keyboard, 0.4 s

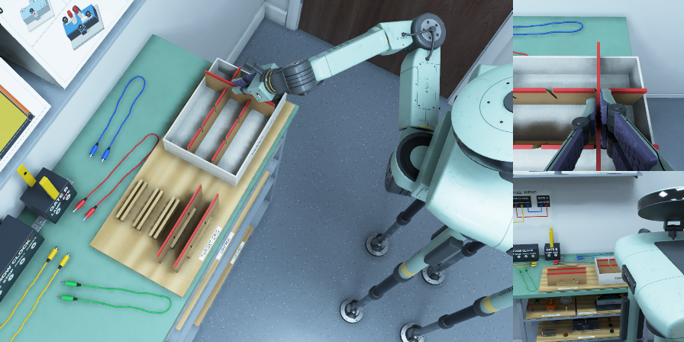R 20 1375 801, -57 76 31, 47 0 88, 3. Base. Camera 1489, 5 93 38, 100 -5 0

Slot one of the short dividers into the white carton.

> f10 x3
